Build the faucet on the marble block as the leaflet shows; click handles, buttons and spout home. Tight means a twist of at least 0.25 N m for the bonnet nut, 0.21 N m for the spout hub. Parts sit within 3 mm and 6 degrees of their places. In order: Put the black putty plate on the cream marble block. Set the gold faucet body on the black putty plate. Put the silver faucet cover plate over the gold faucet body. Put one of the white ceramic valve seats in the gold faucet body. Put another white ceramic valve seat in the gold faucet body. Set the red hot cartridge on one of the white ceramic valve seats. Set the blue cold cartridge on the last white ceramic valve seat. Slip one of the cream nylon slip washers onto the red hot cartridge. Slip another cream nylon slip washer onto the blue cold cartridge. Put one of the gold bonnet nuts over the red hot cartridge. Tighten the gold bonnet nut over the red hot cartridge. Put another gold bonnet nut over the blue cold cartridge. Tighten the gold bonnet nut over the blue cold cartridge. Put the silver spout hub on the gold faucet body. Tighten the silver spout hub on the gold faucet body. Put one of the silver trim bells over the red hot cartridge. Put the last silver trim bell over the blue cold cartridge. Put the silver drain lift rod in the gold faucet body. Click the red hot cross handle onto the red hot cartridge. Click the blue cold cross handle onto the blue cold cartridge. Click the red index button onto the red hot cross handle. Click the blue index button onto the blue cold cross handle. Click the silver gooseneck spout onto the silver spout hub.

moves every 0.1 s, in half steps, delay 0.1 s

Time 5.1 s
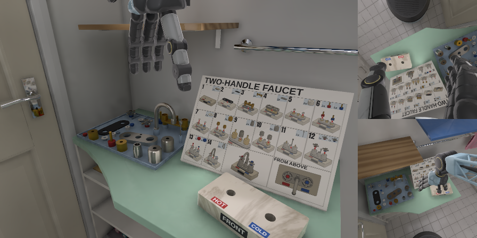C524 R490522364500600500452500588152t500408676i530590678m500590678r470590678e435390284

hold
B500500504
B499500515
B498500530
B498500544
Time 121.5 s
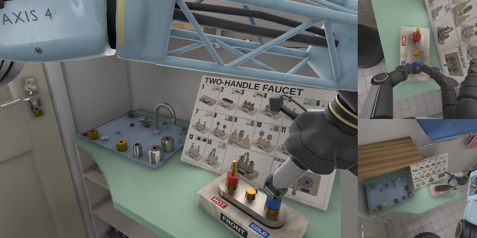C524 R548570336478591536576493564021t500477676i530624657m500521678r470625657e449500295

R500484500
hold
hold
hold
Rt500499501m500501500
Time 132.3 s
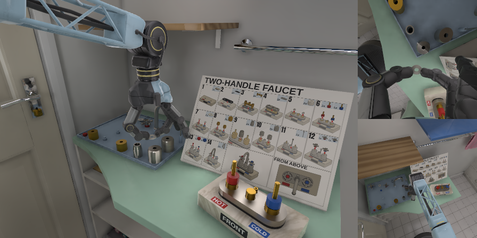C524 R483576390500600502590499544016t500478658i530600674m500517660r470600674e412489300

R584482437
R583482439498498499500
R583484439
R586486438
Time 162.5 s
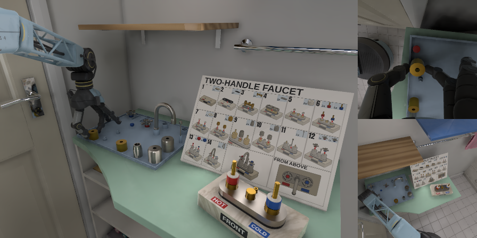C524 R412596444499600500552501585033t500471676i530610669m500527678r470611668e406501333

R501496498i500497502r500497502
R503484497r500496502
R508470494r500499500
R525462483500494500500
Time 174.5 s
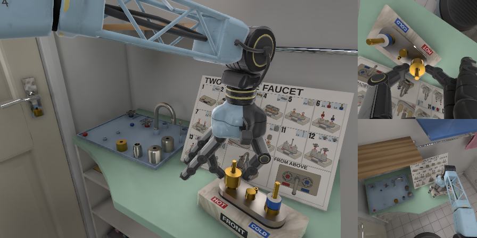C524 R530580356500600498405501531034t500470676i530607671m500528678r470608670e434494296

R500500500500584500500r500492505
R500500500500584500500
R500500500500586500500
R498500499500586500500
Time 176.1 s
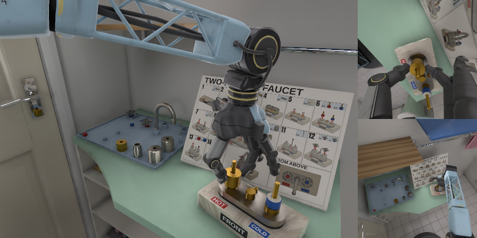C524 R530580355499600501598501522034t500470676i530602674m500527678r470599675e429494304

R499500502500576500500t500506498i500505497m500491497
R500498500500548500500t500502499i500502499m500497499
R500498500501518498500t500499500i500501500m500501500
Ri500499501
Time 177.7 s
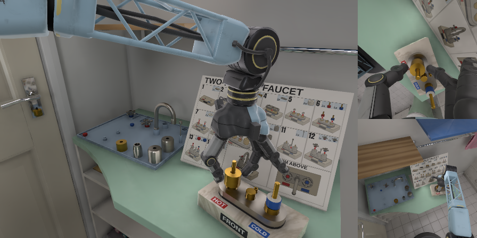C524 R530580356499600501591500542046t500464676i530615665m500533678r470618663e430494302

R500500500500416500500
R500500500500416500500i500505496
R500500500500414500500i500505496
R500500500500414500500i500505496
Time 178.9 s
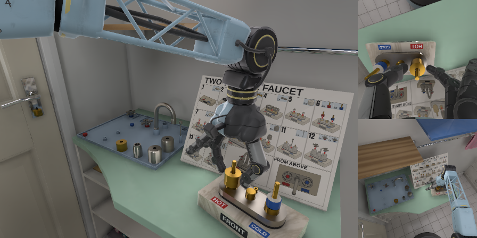C524 R530580356500600498427501568046t500464676i530623659m500533678r470623659e434494296

R500500500500418500500e501498498
R500500500500418500500t500501500i500502498m500499500r500502498
R499500502500418500500t500505500m500496500
R501500498500418500500m500495500
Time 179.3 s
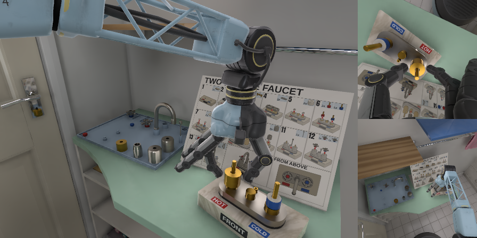C524 R530580356501600498401501512045t500464676i530623659m500533678r470622659e434493295

R500500500500428500500t500505500m500495500
R500500500500460500500t500502499i500502498m500497499r500502498
Rt500505499i500500499m500492498r500500499
Rt500508498i500496503m500488497r500496503
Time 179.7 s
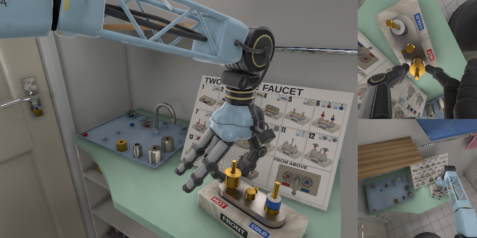C524 R530580356501600499404501471037t500469676i530622660m500529678r470622660e435493294

R500498500500512500500t500508498i500493505m500487497r500493505
R500498500500544500500t500509498i500494505m500487497r500494505
R500500500500572500500i500496503m500487496r500496503
R500500500500582500500i500498501
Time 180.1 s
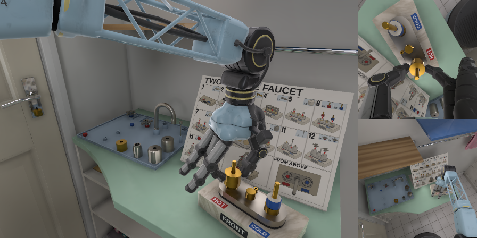C524 R530580356501600499401501485034t500470676i530611668m500528678r470611668e435493294

R500498500500584500500r500498501
R500498500500586500500i500498501
R500500500500586500500i500495503r500498501
R500500500500584500500i500494503r500496502
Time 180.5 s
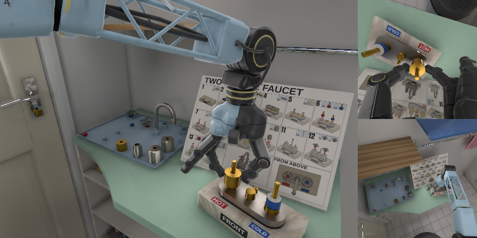C524 R530580356500600498416501554034t500470676i530608670m500528678r470608670e434494297

R500498500500584500500i500495503r500495503
R500498500500586500500i500496502r500495503
R500500500500586500500i500496502r500495503
R500500500500586500500
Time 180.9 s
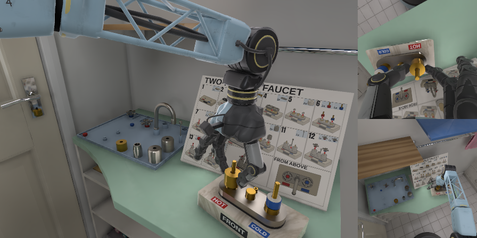C524 R530580356499600499465501594034t500470676i530602674m500527678r470603673e433494299

R500498500500586500500i500497501r500498501
R500498500500584500500i500497501
R498498499500584500500
R498498499500586500500i500497501m500488497r500499500
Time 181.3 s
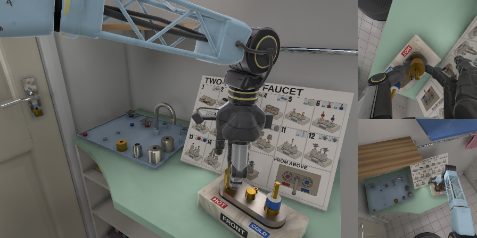C524 R530580356498600500529501596034t500470676i530597675m500527678r470600675e432494301

R500498500500586500500
R500498500500584500500
R500500500500584500500t500508498r500497501
R500498500500586500500t500507498m500489497
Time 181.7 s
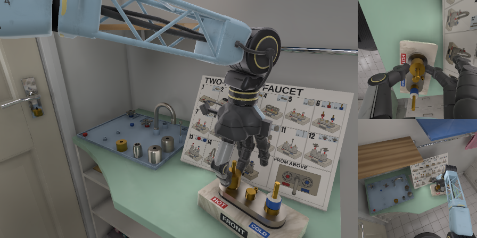C524 R530580356498600501581501559034t500470676i530595676m500528678r470599675e430494303

R499498502500586500500m500490497r500497501
R500500500501584498500r500498501
R498498499501582498500t500506498m500491497
R500498500500564500500t500503499m500495499
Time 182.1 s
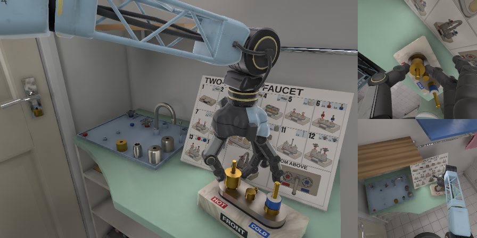C524 R530580355500600501600500498034t500470676i530595676m500528678r470595676e428494305

R499498502500530500500t500500501m500499500r500501500
Rt500499500m500501500
hold
R500500500500480500500t500499500
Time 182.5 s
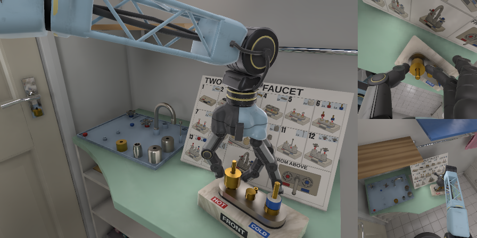C524 R530580356500600502597500476037t500469676i530595676m500529678r470596676e428494305

R500500500500448500500t500499500m500501500
R501500498500424500500t500496500m500504500
R501500498499416502500
R500500500499416502500i500514493r500513493
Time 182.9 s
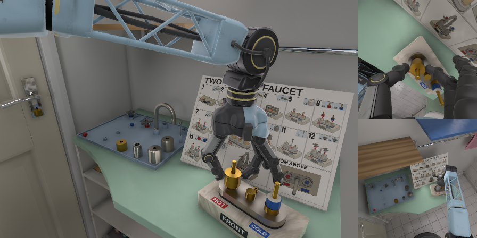C524 R530580356499600501598500519042t500467676i530595676m500532678r470596676e429494303

R502502501500416500500i500517491r500520488
R500500500500414500500i500517490r500520487
R500500500500414500500i500516489r500515488
R500500500500414500500i500513490r500510492
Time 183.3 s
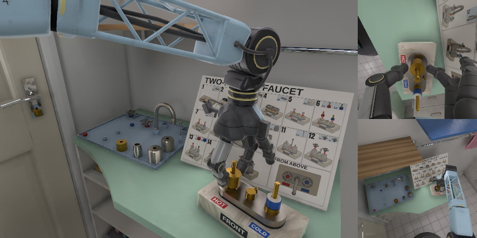C524 R530580356498600501573501569045t500465676i530610668m500534678r470614666e431494302

R501500498500416500500i500509493
R500500500500416500500r500503497
R500500500500414500500i500504496r500501499
R500500500500414500500i500503497
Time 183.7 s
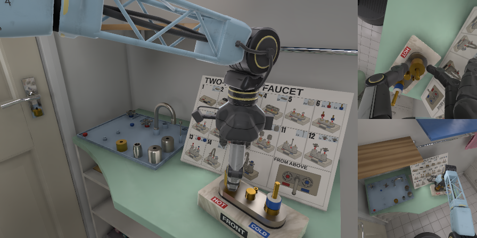C524 R530580356498600500508500600046t500465676i530623659m500534678r470623658e433494299

R500500500500416500500
R500500500500416500500i500504496
R500500500500414500500i500504496
R500500500500414500500
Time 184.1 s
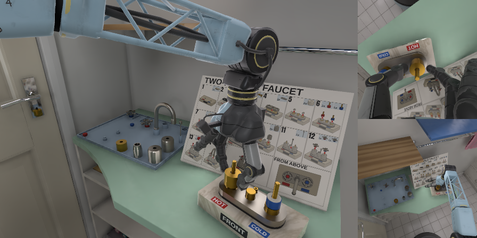C524 R530580356499600499446501584046t500465676i530622659m500534678r470625657e434494297

R499500502500416500500
R500500500500418500500
R500500500500418500500
R500500500500418500500t500504500i500503497m500497500
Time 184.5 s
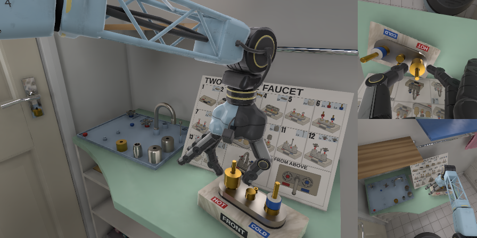C524 R530580356500600498406501535046t500465676i530622659m500534678r470625657e435494295

R500500500500418500500t500506500m500494500e497498495
R500500500500420500500
R498500499500444500500t500503499i500503497m500497499
R501500498500476500500t500505499i500501499m500493498r500496503
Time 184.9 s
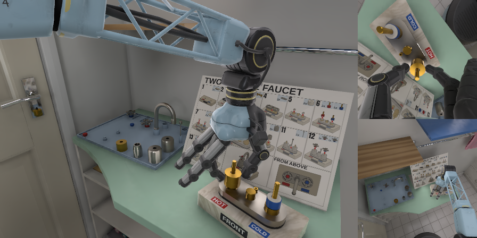C524 R530580356501600499403500475037t500469676i530621660m500529678r470625657e435493294

Rt500508497i500497502m500488496r500493506
R499498502500502500500t500509497i500494505m500487496r500493506
Rt500509497i500493505m500486496r500492506
R500498500i500495504r500492506
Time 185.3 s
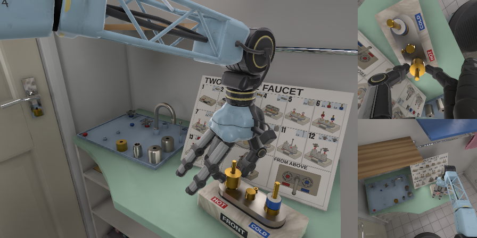C524 R530580356501600499404500471034t500470676i530614666m500528678r470618663e435493294

Ri500496503r500492506
Ri500494504r500492505
Ri500497502r500492505
Rr500492504
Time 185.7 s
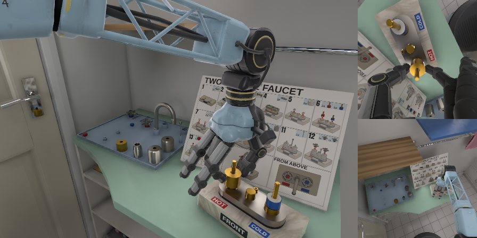C524 R530580356501600499404500471034t500471676i530608670m500528678r470608670e435493294

Ri500499501r500492504
hold
Rr500493503
Ri500501499
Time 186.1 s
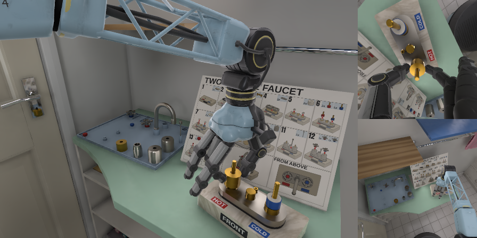C524 R530580356501600499404500471034t500471676i530607671m500528678r470599674e435493294

hold
Ri500501499
R500496500500512500500i500497502
R500496500500542500500
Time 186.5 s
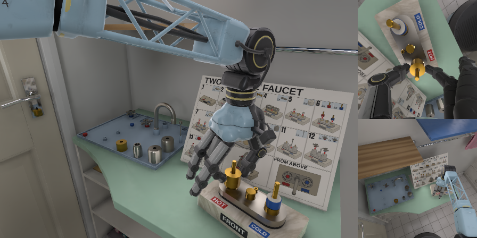C524 R530580356501600499404500472034t500471676i530607670m500528678r470595676e435493294

R500498500501570498500
R500498500501582498500
R500498500500584500500i500500499
R500498500499586502500
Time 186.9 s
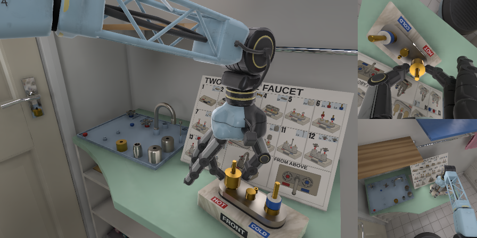C524 R530580356501600499403501523034t500471676i530604673m500528678r470595676e434494296

R500496500500586500500i500499500
R500498500500586500500i500495503
R500498500500584500500i500493503
R499498502500584500500
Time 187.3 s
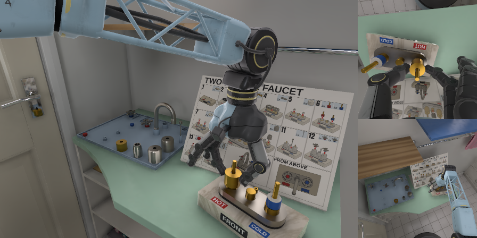C524 R530580356499600499437500578034t500470676i530601674m500528678r470595676e434494298

R500496500498586499500
R500498500500586500500i500497501m500488497
R500498500500586500500
R498498499500584500500
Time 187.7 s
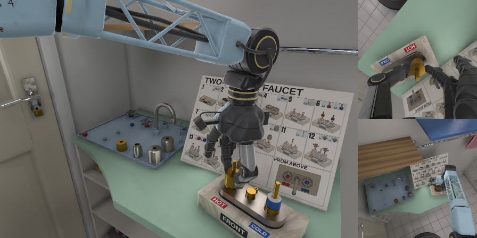C524 R531580356499600499489501599034t500470676i530596675m500527678r470595676e433494300

R500498500500584500500
R500496500500586500500
R500498500500586500500
R498498499500584500500
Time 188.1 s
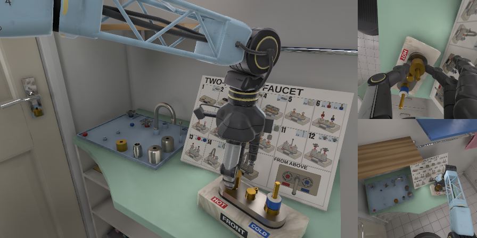C524 R531580356498600500558501581034t500470676i530594676m500528678r470595676e431494302

R498498499500586500500
R500498500500586500500
R500498500500584500500
R500498500500584500500
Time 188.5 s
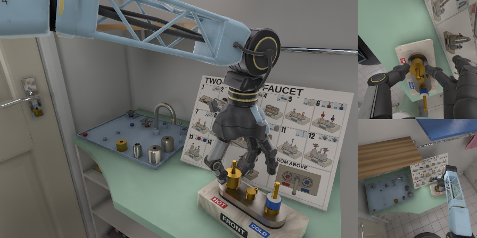C524 R530580356499600501596501529034t500470676i530594676m500528678r470595676e429494304

R500496500500582500500
R500498500500564500500t500504499m500493498
R500498500500530500500t500499500m500499500
R500498500500508500500m500501500
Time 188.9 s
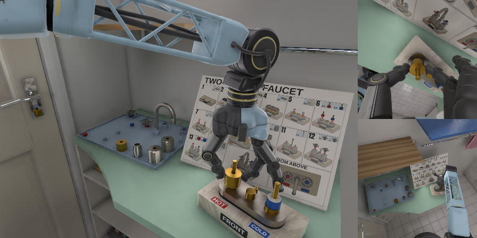C524 R530580356500600502597501477035t500470676i530594676m500528678r470595676e428494305

R500498500500500500500
R498498499500480500500t500500499m500501500
R500500500500446500500t500499500m500501500
R500500500500424500500t500496500m500504500
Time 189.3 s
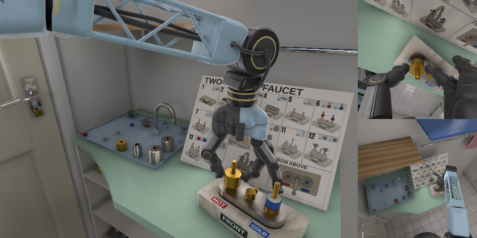C524 R530580356500600502599501488038t500469675i530594676m500530678r470595676e429494304

R500500500500416500500
R500498500500416500500i500504498r500504498
R500500500500416500500i500515492r500515492
R500502500500414500500i500517491r500517491
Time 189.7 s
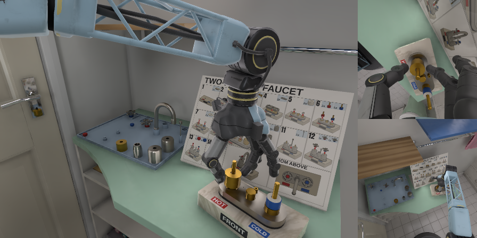C524 R530580356499600501587500549045t500465676i530596675m500533678r470597675e430494302

R500500500500414500500i500520488r500520487
R500500500500414500500i500516489r500515489
R501500498500416500500i500511491r500511491
R500500500500416500500i500506495r500506495
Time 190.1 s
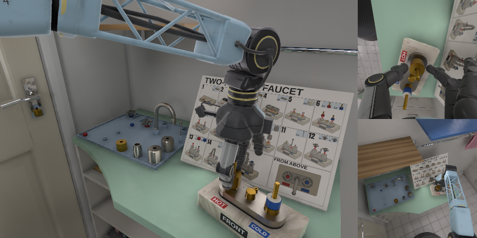C524 R530580356498600500539500592045t500465676i530620661m500533678r470619661e432494300

R500500500498414499500i500504497r500504497
R500500500498414499500
R500500500500416500500
R500500500500416500500i500501499
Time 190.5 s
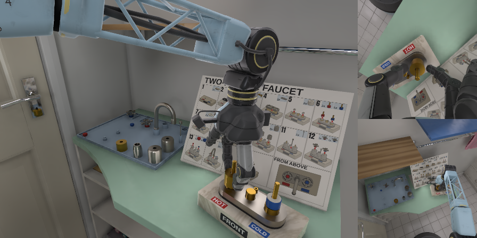C524 R530580356499600499475501597045t500465676i530624658m500533678r470625657e433494298

R500500500500414500500
R500500500500414500500
R500500500500416500500
R500500500500418500500
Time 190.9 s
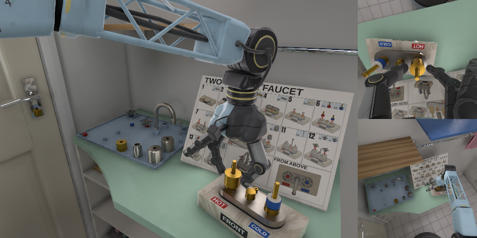C524 R530580356500600499427501568045t500465676i530623658m500533678r470625657e434494297

R500500500500418500500
R500500500500418500500t500502500m500497500
R500500500500418500500t500504500m500494500
R500500500500420500500t500504500e499500497
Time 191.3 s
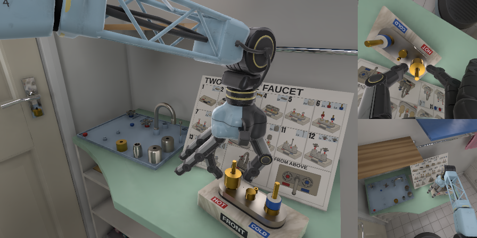C524 R530580356501600499400501504043t500466676i530623658m500532678r470625657e435493294

R500498500500444500500t500504500
R499498502500476500500t500501500i500501499m500496499r500499501
R501500498t500504499i500498501m500491497r500495504
R500500500500504500500t500507498i500494505m500486495r500493506
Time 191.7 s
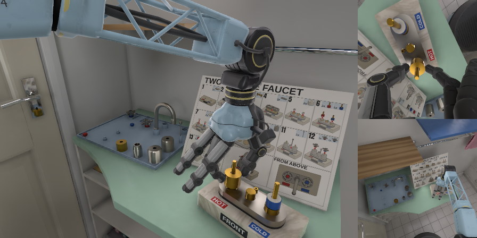C524 R530580356501600499405501470037t500469676i530623659m500529678r470624657e435493294

R500500500500528500500i500492507m500487496r500493506
R500500500500560500500t500508498i500493505m500486496r500492506
R500498500500578500500i500495504r500492506
R500500500500584500500i500495503r500492506
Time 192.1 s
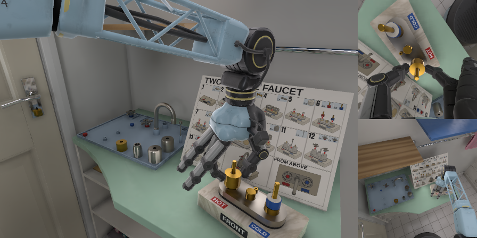C524 R530580356501600499400501500034t500470675i530612667m500527678r470615665e434494295

R500500500500584500500i500494504r500492505
R500498500500584500500r500492505
R501498498500586500500i500495503m500487497r500494504
R501500498500586500500r500493504
